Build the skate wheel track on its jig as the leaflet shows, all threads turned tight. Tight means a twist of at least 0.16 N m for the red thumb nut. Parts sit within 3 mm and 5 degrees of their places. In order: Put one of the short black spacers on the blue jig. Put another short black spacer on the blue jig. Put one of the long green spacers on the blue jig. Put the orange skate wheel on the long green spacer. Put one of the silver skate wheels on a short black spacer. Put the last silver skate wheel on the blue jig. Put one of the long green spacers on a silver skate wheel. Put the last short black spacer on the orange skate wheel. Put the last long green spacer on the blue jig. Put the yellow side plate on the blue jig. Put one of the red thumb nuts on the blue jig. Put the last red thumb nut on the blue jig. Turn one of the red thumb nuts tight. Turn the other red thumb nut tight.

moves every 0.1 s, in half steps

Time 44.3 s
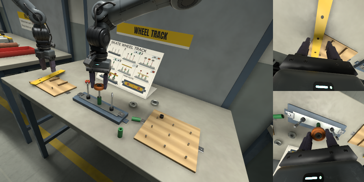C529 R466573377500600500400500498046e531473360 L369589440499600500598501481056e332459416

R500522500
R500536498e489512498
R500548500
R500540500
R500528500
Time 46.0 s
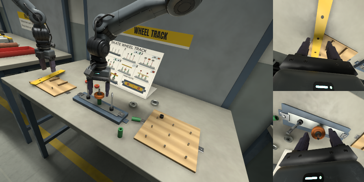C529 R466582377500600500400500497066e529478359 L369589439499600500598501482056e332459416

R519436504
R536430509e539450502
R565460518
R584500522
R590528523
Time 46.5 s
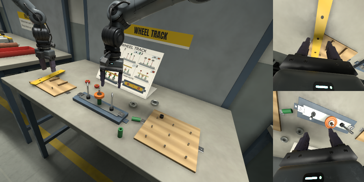C529 R482572381500600500400500497066e541468356 L369589439499600500598501482056e332459416

R590540523
R588544521
R586544522e522498477
R580550521
R567552519
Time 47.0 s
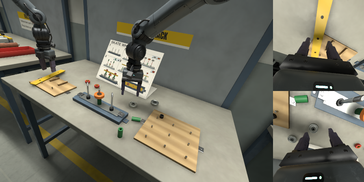C529 R505585387500600500400500497066e548469348 L369589440499600500598501482056e332459416

R541546510
R519534504
R507518503
hold
hold
hold
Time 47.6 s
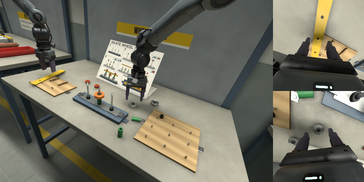C529 R509591388500600500400500497066e547472347 L369589439499600500598501481056e332459416

R500514500
R500530500
R498538500
R500538500500500500488
R500532500
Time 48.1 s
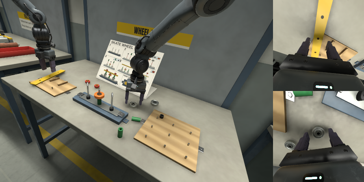C529 R509599388500600500400500497066e544477347 L369589439499600500598501482056e332459416

R500522500e489508506
R500510500
hold
hold
R500500500500500500460
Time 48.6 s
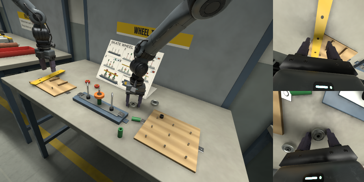C529 R509602388500600500400500497054e542478348 L369589440499600500598501481056e332459416

R500500500500500500460
R500500500500500500490
R500500500500500500490
R500496500500500500490
R500478500
R494456501
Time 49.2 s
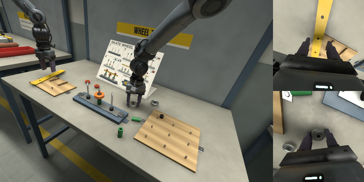C529 R509601388500600500400500497046e543477348 L369589439499600500598501482056e332459416

R474438501
R451430498
R426438498e489478525
R414452497e472490534
R407458496e464498536
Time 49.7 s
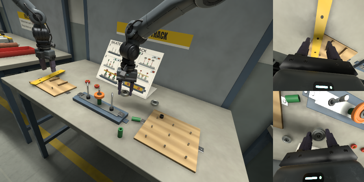C529 R494583387500600500400500497046e543471352 L369589440499600500598501481056e332459416

R407458496e458500537
R408458498e453502538
R408460498e449500539
R407460496e445498540
R409460496
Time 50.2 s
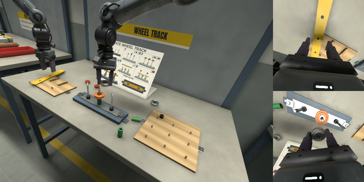C529 R468572386500600500400500497046e530471362 L369590439499600500598501482056e332459416

R411466495
R418476496
R440494498
R465510499
R488510500
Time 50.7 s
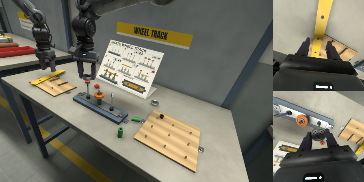C529 R450568386500600500400500497046e516473368 L369589440499600500598501482056e332459416

hold
R500500500
hold
R500502500
R502508500
R502514500
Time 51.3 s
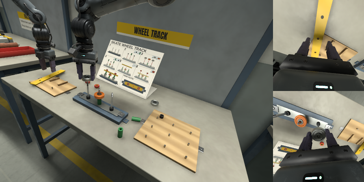C529 R449569386500600500400500497046e515474368 L369589440499600500598501481056e332459416

R500516500
R500518500
R500524500
R500532500e491510498
R500544500e487516496
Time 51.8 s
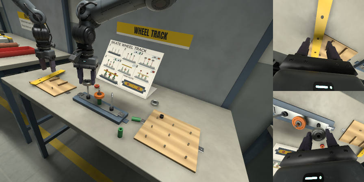C529 R450575385500600500400500497046e514476367 L369589439499600500598501482056e332459416

R500556500e484524491
R500560500e484528489
R500556500e484526489
R500540500
R500524500
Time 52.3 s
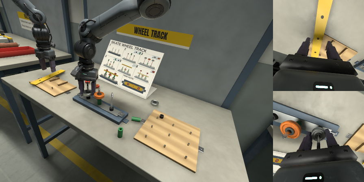C529 R450590386500600500400500497046e510483364 L369589439499600500598501482056e332459416

R500512500
hold
hold
hold
R500500500500500500514
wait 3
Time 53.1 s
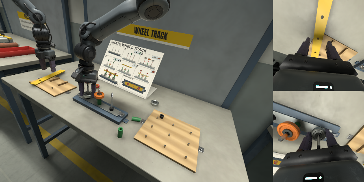C529 R450592385500600500400500497054e510484364 L369589439499600500598501481056e332459416

hold
hold
R500486500
R500462500
R502436502500502500506
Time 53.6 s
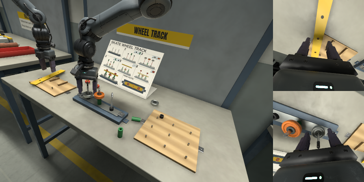C529 R449588385500600500400500497060e511482365 L369589439499600500598501482056e332459416

R509412502e528456517
R529408504e542448514
R559426509e561452500
R584458510
R598492513
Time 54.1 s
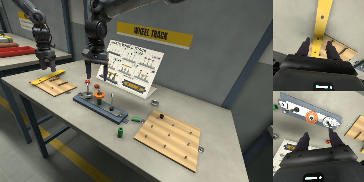C529 R464568388500600500400500498066e525470365 L369589440499600500598501481056e332459416

R605514514
R605522514
R605524514e556486464
R605524514e550484466
R605524516e544488465
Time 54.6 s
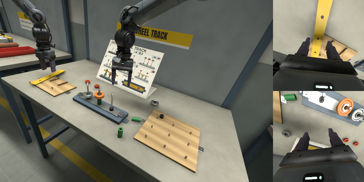C529 R490573391500600500400500498066e543467355 L369589439499600500598501482056e332459416

R605524514
R603524514
R605524514
R603524514
R603524514e515494485
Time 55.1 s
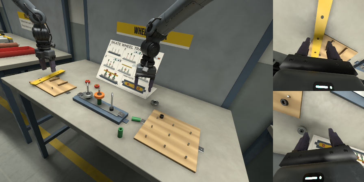C529 R522581396500600500400500498066e551466346 L369590439499600500598501481056e332459416

R601530515
R593536516
R569540509
R540538504
R517526503
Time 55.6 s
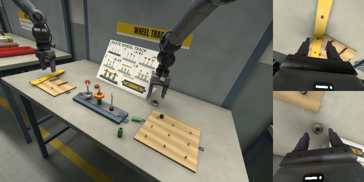C529 R540590398500600500400500498066e550469345 L369589439499600500598501482056e332459416

R504512501
hold
hold
R500514500
R502530502
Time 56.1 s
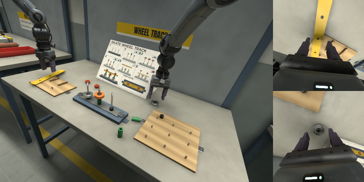C529 R541593398500600500400500498066e549471346 L369590440499600500598501481056e332459416

R500538500
R500538500500500498488
R500532500
R500522500
R500510500
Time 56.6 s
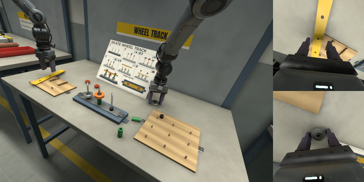C529 R541601398501600500400501498054e543477348 L369589440499600500598501481056e332459416

hold
hold
R500500500500500500460
R500500500500500500460
R500500500500500500490
R500500500500500500490
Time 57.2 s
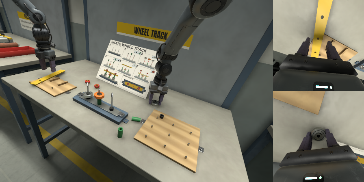C529 R541601398501600500400501498047e543477348 L369589439499600500598501481056e332459416

R500486500500500500490
R498464498e527468495
R484442491500498500500e540454488
R459430480500494502500e547450478
R436434466500492502500e540456476
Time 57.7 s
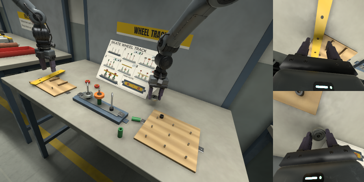C529 R538592397501600500400501497047e551469345 L369589440499600500598501481056e332459416

R420448457500490500500
R413456454498488500500
R411460452498486500500
R413460454500488500500
R411460454500488500500e496492511
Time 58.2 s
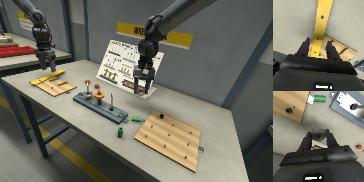C529 R516578385501600500401501486047e556464341 L369590439499600500598501481056e332459416

R411460454498488500500e490492520
R411460452498488500500e483496526
R413464452498488500500e479500529
R416470456500488500500e472506532
R429486463500492500500e471514528
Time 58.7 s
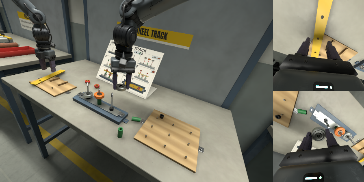C529 R489567371501600500404501474047e550463348 L369589439499600500598501482056e332459416

R454504474e475516519
R477512486498498500500
hold
hold
hold
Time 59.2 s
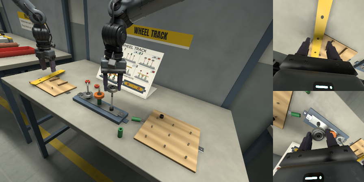C529 R483568367501600500404501472047e547466351 L369589439499600500598501481056e332459416

hold
R500508500
R500514500
R500518500
R500518500
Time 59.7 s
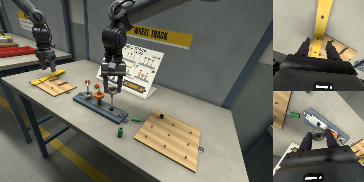C529 R483571367501600500404501472047e546467351 L369589439499600500598501481056e332459416

R500524500
R500532500
R500546500500500502500
R500556500
R500560500e485528497
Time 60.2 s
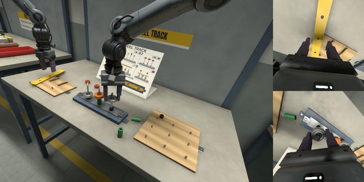C529 R483583367500600500404500472047e544474349 L369590439499600500598501482056e332459416

R500556500502500500500e484526499
R500540500e489520498
R500524500
R500512500
hold
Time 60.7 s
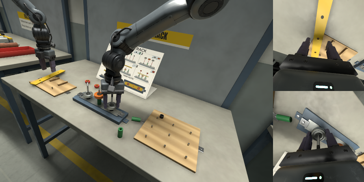C529 R483592367500600500404500472047e541478349 L369589440499600500598501482056e332459416

hold
hold
R500500500500500500513
hold
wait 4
R500486500500500500478
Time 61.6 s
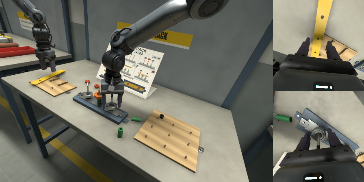C529 R483592367500600500404500472060e541478349 L369589439499600500598501482056e332459416

R500460500
R504434499
R508414498e525452505
R516420497500490500500e529448500
R527448495502476502500e534456487
